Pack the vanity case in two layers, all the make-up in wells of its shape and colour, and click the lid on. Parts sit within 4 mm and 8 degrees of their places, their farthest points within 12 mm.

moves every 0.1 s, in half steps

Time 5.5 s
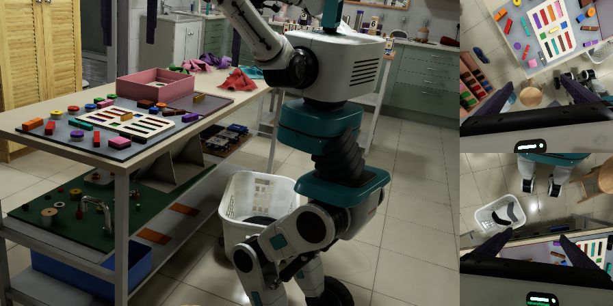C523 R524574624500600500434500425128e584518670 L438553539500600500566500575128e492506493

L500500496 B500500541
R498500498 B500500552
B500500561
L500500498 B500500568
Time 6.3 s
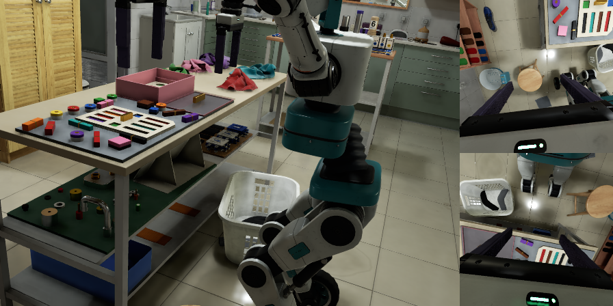C523 R504574593500600500468500405128e544518659 L458553482500600500532500595128e524506461

B500500562
B500500554
B500500543
L500500502 B500500530
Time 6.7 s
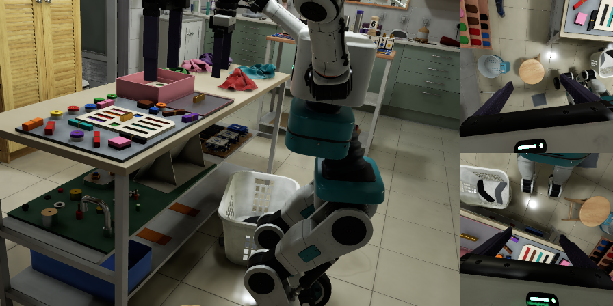C523 R501574580500600500483500401128e528518650 L472553462500600501518500598128e542506451

L498500502 B500500517
R500500502 L498500502 B502500508
L498500504 B507500511
R500500502 B516500524
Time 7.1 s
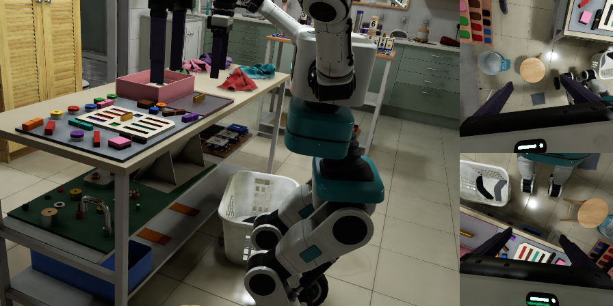C523 R498574577500600500487500401128e524518647 L474552458500600500514500599128e545506449

L500502498 B525501540
R496502498 B533502552
L500502496 B538502562
R500500498 B542502568
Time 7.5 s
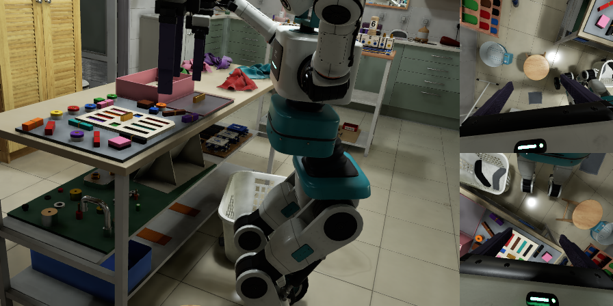C523 R482574562500600500504500400128e498518637 L478553441500600500497500600128e549506445

B545503572
R500500498 B545503573
B544503571
B540503565
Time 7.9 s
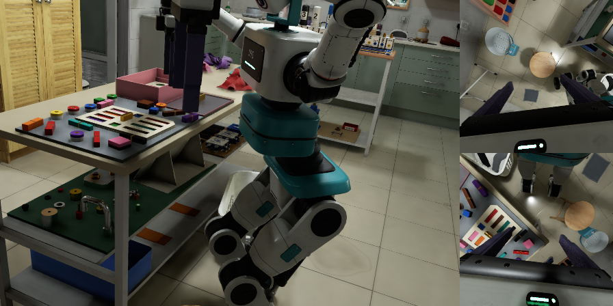C523 R465574539500600500525500403128e464518616 L487553420500600500475500597128e556506439

B535502557
B528501546
B521501534
L500498502 B513501520
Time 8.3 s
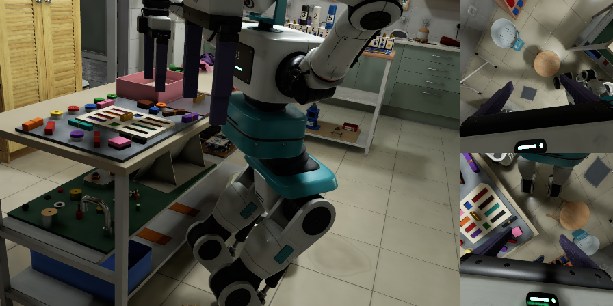C523 R457574523500600500538500407128e444518597 L494553408500600500463500593128e561506436

R500500502
R500498504 L498498502
hold
R500500500
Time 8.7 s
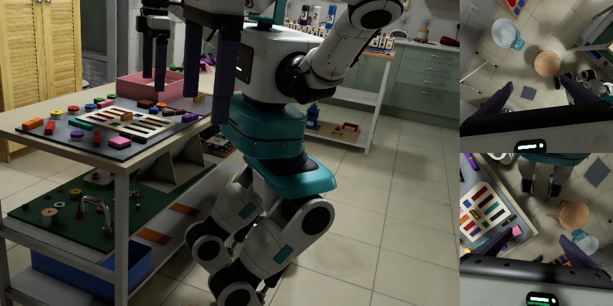C523 R457574523500600500538500407128e443518596 L494552408500600500462500593128e561506436

hold
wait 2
R498500500
R488500499498506500500
R466498495496516498500
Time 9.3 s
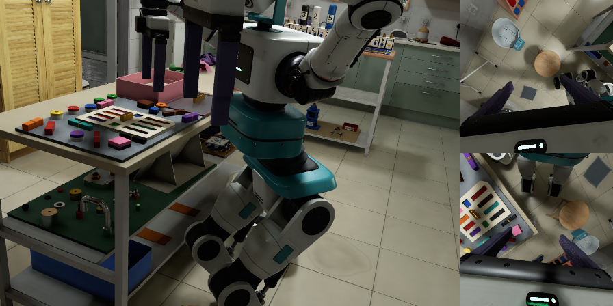C523 R456574523500600499536499407128e443518596 L494553408500600500462500593128e561506436

R434496495494530498500
R402498500492544497500
R375504512492556495500
R349510530492566495500e481536533
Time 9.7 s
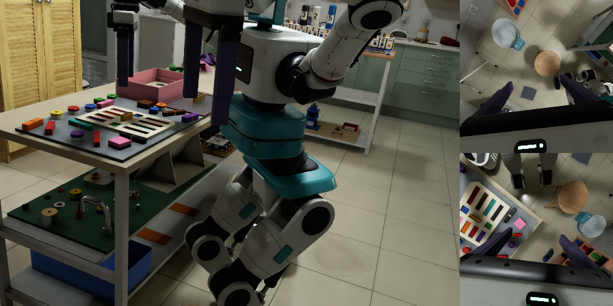C523 R436574523502600494505494400128e440522601 L494553408500600500462500593128e561506436

R331520553494574498500e479542534
R323532582496580498500
R327542613500584498500
R339550636502582498500
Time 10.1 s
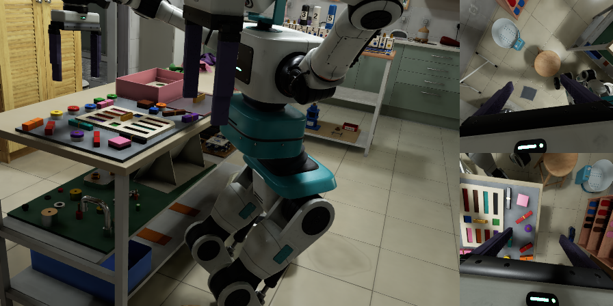C523 R398580540501600491448492415128e436530609 L494553408500600500462500593128e561506436

R362556651506578498500
R389556656510572499500
R416548646510562499500
R442540626510550499500
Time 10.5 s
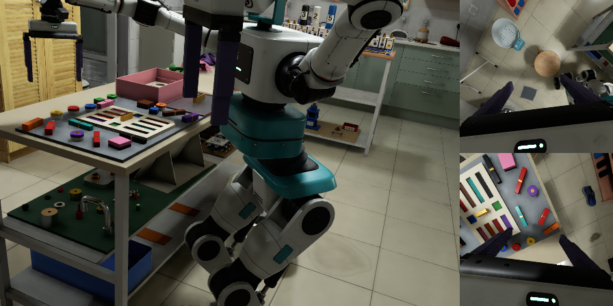C523 R373592573500600496411498453128e435537617 L494553408500600500462500593128e561506436

R462530595508536501500
R479518557506522500500
R492506521
hold
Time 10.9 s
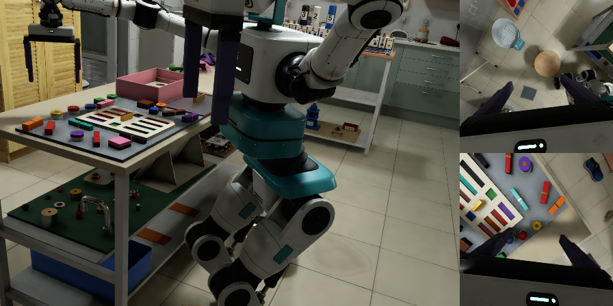C523 R368596587501600500404501471128e435540619 L494553408500600500462500593128e561506436

hold
hold
R500518500500500502500
R500540500500500502460
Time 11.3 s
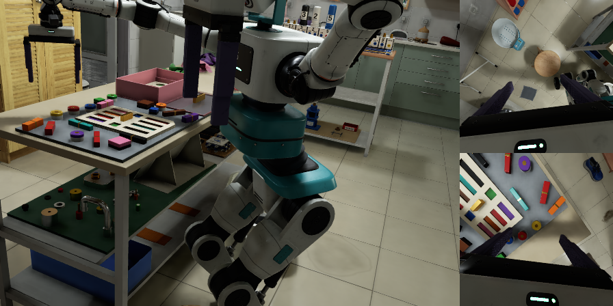C523 R368598587500600500404500471128e435540620 L494553408500600500462500593128e561506436

R502558502500500500460
R500564500500500500460
R500558500500500500460
R500544500500500500460
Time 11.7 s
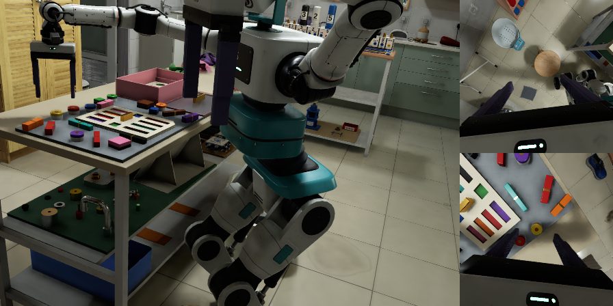C523 R368611587500600500404500471086e434546623 L494553408500600500462500593128e561506436

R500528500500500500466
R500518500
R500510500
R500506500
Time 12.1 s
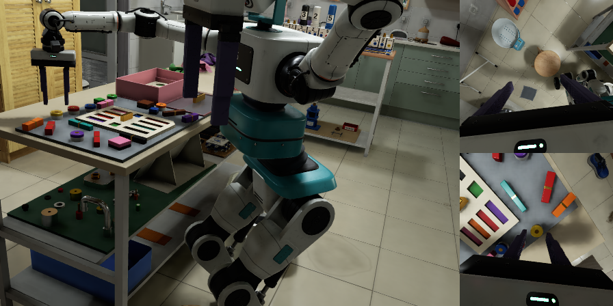C523 R368615587500600500404500471052e434548623 L494553408500600500462500593128e561506436

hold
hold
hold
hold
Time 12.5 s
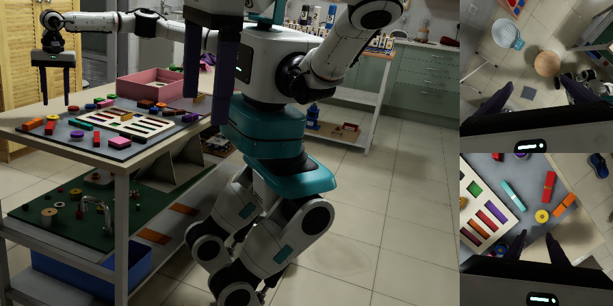C523 R368616587500600500404500471052e434548623 L494553408500600500462500593128e561506436

R503490488500506500500
R504484476500514500495
R505486464500520500500
R507494458500526500500
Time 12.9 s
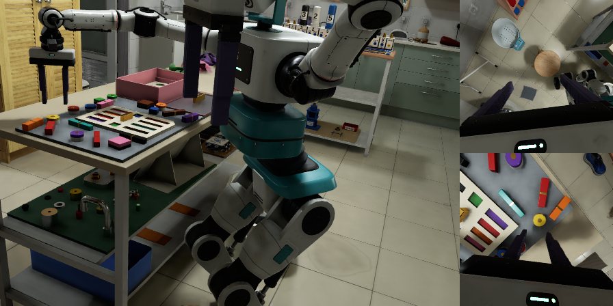C523 R369613583500600500402500480048e434547621 L494553408500600500462500593128e561506436

R507502460500526500500
R505506468500520500500
R502510480500512500500
R501512488498508500500
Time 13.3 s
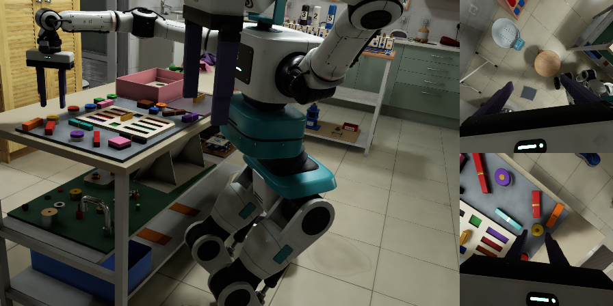C523 R370614576500600500400500495047e433547616 L494553408500600500462500593128e561506436

R500510496
hold
R500502500
hold
hold
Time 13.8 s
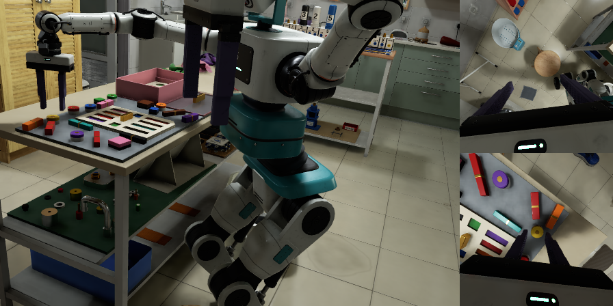C523 R370616575500600500400500497047e433548616 L494553408500600500462500593128e561506436

hold
R498514500
R496530500
R496536500502500500500
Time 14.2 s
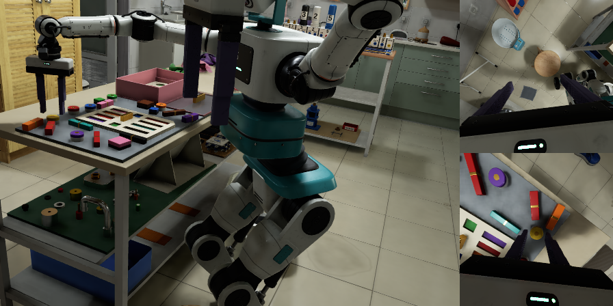C523 R369620575500600500400500497047e433549616 L494553408500600500462500593128e561506436

R498532500
R500526500
R500518500
R500508500
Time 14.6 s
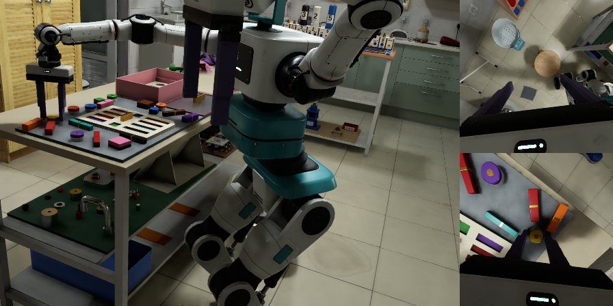C523 R369625575500600500400500497047e432552615 L494553408500600500462500593128e561506436

hold
R500500500500500500487
hold
hold
hold
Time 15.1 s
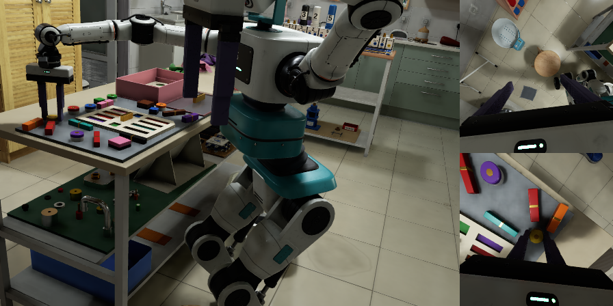C523 R369625575500600500400500497038e432552615 L494553408500600500462500593128e561506436

hold
hold
R502478500500498500496
R502452500
R505430508
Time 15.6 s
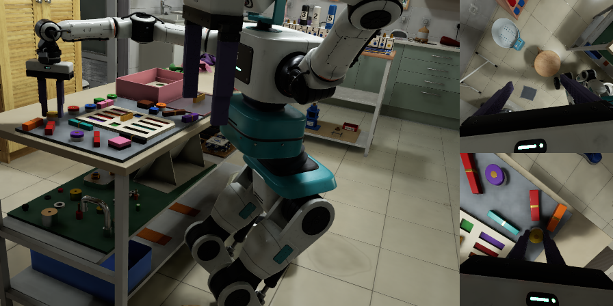C523 R370620575500600500400500496038e433550616 L494553408500600500462500593128e561506436

R513420519
R523430536
R534448553
R547470570
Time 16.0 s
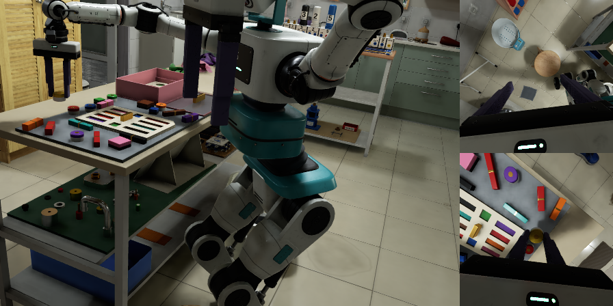C523 R374605582499600501400499496038e436543626 L494553408500600500462500593128e561506436

R556484583
R559494591
R559498591
R559498591
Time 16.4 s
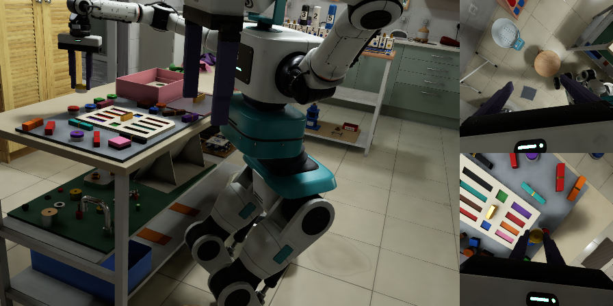C523 R387603601499600500400499496038e445544649 L494553408500600500462500593128e561506436

R559498591
R559498591
R559496593
R559496591
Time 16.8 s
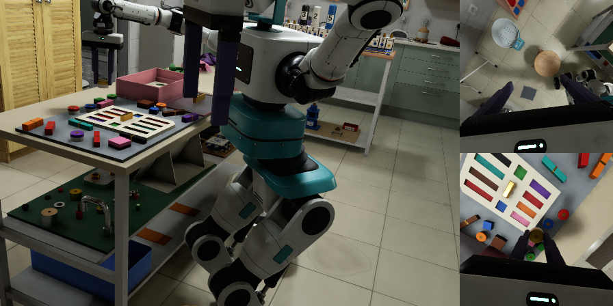C523 R400602622499600500400499496038e460548666 L494553408500600500462500593128e561506436

R559496591
R559498591
R559498591
R559498591
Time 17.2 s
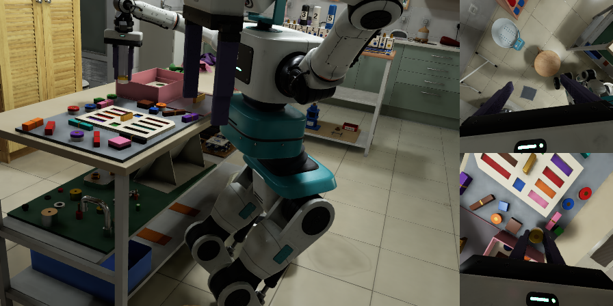C523 R413602642499600500400499496038e477555677 L494553408500600500462500593128e561506436

R559496591
R559496591e572538522
R559498591500500498500e569528518
R559500589e575510516
